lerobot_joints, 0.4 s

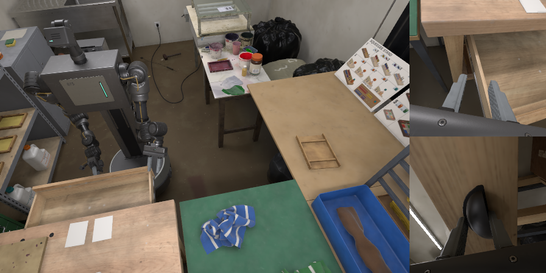R joints -23 0 -25 104 5 9 81, 427 -62 770, 95 30 3, 3 0 -100, 33. L joints 16 -8 14 133 37 -112 -65, 508 290 907, 68 -24 -69, -34 -94 0, 35. Torso joints 703. Base. Camera 1117 504 1864, -63 6 -77, 14 99 -4
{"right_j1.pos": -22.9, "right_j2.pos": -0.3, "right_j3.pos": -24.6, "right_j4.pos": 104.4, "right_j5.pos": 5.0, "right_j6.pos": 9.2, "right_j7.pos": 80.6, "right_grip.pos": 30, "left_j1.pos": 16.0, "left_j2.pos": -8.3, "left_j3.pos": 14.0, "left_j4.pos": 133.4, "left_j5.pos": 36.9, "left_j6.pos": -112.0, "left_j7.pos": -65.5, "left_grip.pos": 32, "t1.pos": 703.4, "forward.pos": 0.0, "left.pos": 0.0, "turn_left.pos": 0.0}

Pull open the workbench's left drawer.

{"right_j1.pos": -27.1, "right_j2.pos": 0.6, "right_j3.pos": -25.2, "right_j4.pos": 106.3, "right_j5.pos": 5.1, "right_j6.pos": 11.3, "right_j7.pos": 80.1, "right_grip.pos": 0, "left_j1.pos": 16.0, "left_j2.pos": -8.2, "left_j3.pos": 14.0, "left_j4.pos": 133.5, "left_j5.pos": 36.8, "left_j6.pos": -112.1, "left_j7.pos": -65.4, "left_grip.pos": 32, "t1.pos": 703.2, "forward.pos": 0.0, "left.pos": 0.0, "turn_left.pos": 0.0}
